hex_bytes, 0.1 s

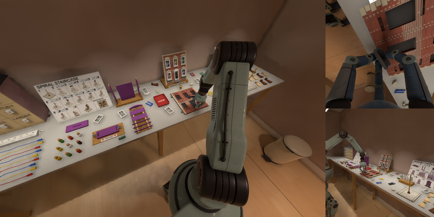R 283 679 580, 2 100 4, 45 -5 89, 16, tips 0 -15 145, 20 11 147, -9 2 145. Base. Camera 745, 0 78 63, 100 0 0

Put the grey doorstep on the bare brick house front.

7E381C84C7F57F7850FDF800800800800800800800800800800800800
